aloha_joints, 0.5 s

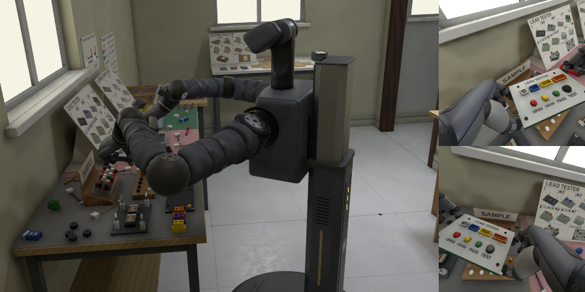R joints 90 15 -80 101 -119 69 -95, 512 127 156, -10 41 -91, 97 23 0, 30, tips 15 16 125, 15 78 125, 6 43 75, -10 40 66, -22 39 60. L joints 118 86 -107 127 -101 58 -115, 474 297 156, 8 -41 -91, -98 -21 0, 30, tips 15 -16 125, 15 -78 125, 6 -44 74, -10 -40 66, -22 -39 60. Torso joints 532. Base. Camera -398 1238 659, 45 -82 -35, -88 -47 -4
[2.062, 1.509, -1.875, 2.213, -1.759, 1.011, -2.004, 0.31, 0.015, -0.016, 0.125, 0.015, -0.078, 0.125, 0.006, -0.044, 0.074, -0.010, -0.040, 0.066, -0.022, -0.039, 0.060, 1.567, 0.266, -1.393, 1.770, -2.076, 1.204, -1.662, 0.31, 0.015, 0.016, 0.125, 0.015, 0.078, 0.125, 0.006, 0.043, 0.075, -0.010, 0.040, 0.066, -0.022, 0.039, 0.060, 0.532, 0.000, 0.000, 0.000]

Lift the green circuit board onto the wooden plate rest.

[2.063, 1.506, -1.874, 2.216, -1.759, 1.008, -2.000, 0.32, 0.018, -0.015, 0.124, 0.017, -0.078, 0.125, 0.006, -0.044, 0.075, -0.010, -0.040, 0.067, -0.021, -0.039, 0.060, 1.568, 0.263, -1.392, 1.771, -2.075, 1.202, -1.660, 0.32, 0.019, 0.016, 0.124, 0.017, 0.078, 0.125, 0.006, 0.043, 0.074, -0.010, 0.040, 0.065, -0.021, 0.038, 0.060, 0.533, 0.000, 0.000, -0.062]
